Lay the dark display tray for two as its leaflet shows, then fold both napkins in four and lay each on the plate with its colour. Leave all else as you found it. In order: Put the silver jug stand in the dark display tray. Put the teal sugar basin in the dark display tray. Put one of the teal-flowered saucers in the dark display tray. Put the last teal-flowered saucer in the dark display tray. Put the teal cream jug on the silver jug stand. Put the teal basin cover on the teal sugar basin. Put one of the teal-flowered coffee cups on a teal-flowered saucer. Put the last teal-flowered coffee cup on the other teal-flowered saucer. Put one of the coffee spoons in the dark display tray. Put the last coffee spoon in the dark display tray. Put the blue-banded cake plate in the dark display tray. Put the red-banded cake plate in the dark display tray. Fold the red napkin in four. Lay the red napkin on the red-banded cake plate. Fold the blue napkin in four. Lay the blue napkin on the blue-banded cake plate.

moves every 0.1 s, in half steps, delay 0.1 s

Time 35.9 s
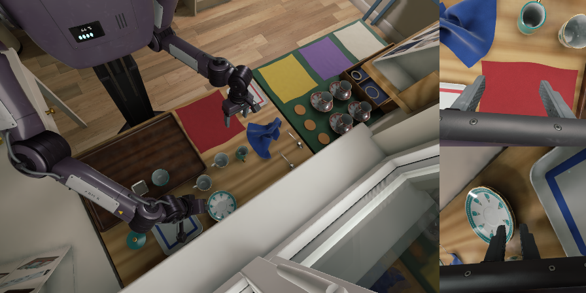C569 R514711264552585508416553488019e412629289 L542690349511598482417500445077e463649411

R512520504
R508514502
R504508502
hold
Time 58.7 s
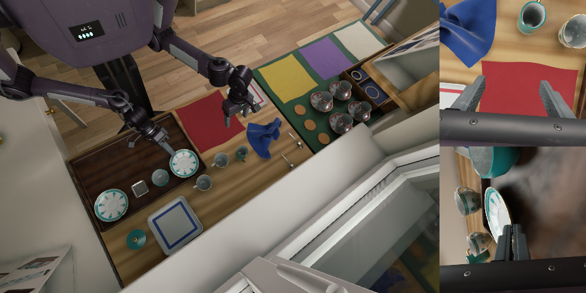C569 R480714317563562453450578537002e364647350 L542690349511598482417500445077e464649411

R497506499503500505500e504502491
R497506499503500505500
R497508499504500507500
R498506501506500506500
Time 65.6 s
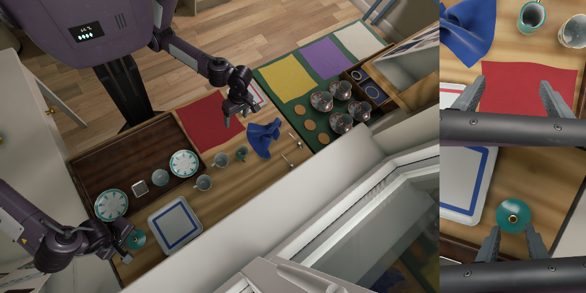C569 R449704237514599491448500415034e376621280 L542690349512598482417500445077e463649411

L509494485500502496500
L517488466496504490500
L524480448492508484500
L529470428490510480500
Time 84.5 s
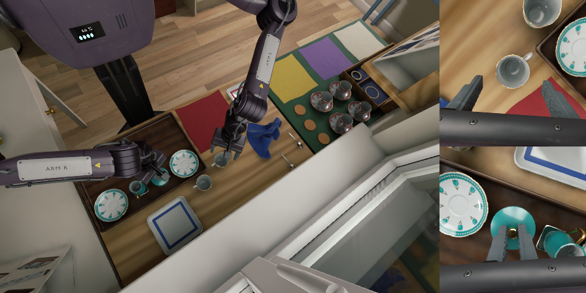C569 R469703292515598491447500415014e390616274 L530696314495598483404500529084e555601392

R498510501
R498506501
hold
hold
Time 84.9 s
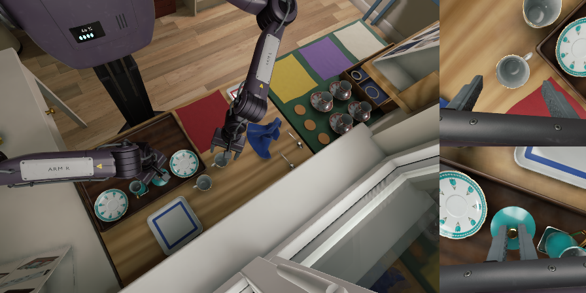C569 R469705292515598491448500415014e390617275 L530696314495598483404500529084e555601392

R498498501500500500516
hold
hold
hold
hold
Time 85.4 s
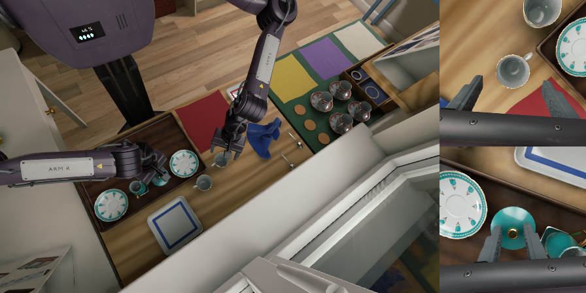C569 R469705292515598491448500415030e390617275 L530696314495598483404500529084e555601392

hold
R498500501
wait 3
R498488501
R498476501500500500503
R497464499
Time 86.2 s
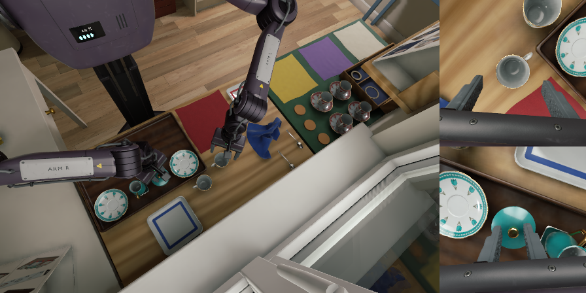C569 R469703292515598491447500415030e390617275 L530696314495598483404500529084e555601392

R496458498500498500508 L498500501
R499460491 L497508499
R502468480500494500514 L496520498
R504478457500488500500e497474488 L495530496e495508480
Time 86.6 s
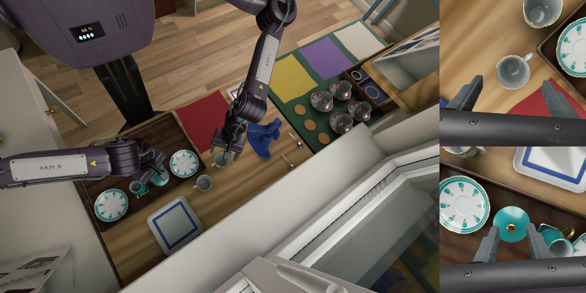C569 R469695291515598491449500414044e390614273 L530697314495598483404500529084e555602392

R509486434500484500516 L495536496
R510490424500480500500 L496538493500500500500
R510490424500478500513 L495540496501500502497
R508492429500482500500 L497538495
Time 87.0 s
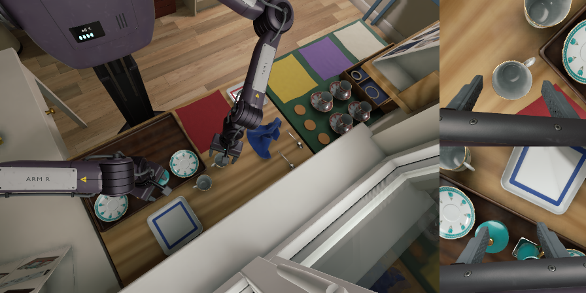C569 R472693276516599493461500408074e389609271 L529706312495598483404500529084e554604389

R506494440500484500505 L495538496
R504494457499488498500 L496532498
R503494475499494498500 L496522498
R500498488 L499510498
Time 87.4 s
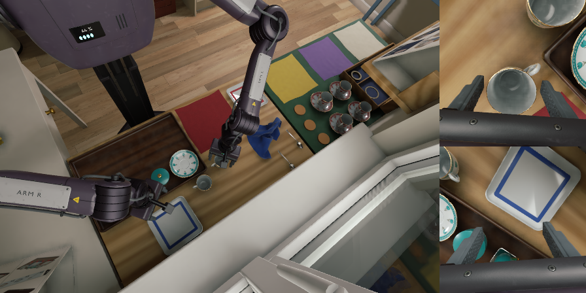C569 R473691265517598495471500404084e389606269 L529714311494598484404499529081e551608386

R499498498500498500500
hold
hold
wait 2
L498498501502500499467
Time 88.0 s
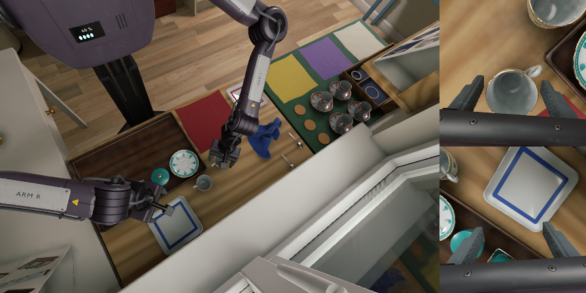C569 R473691264517598495472500404084e390605269 L529714311494598483404499529081e551609386

hold
hold
hold
hold
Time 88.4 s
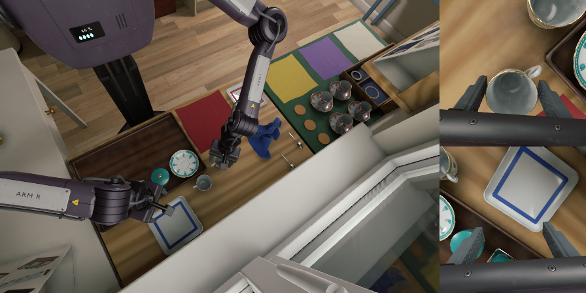C569 R473691264517598495472500404084e390605269 L529714311495599484404500529065e551609385

hold
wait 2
L499488503
L499474503
L498458501
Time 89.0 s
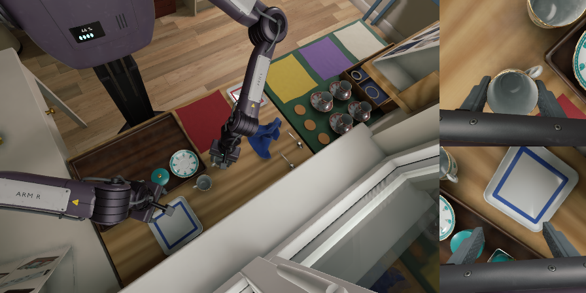C569 R473691264517598495472500404084e390605269 L529714311495599484404500529062e551609385

L496450500
L489450502
L479458501
L460472499
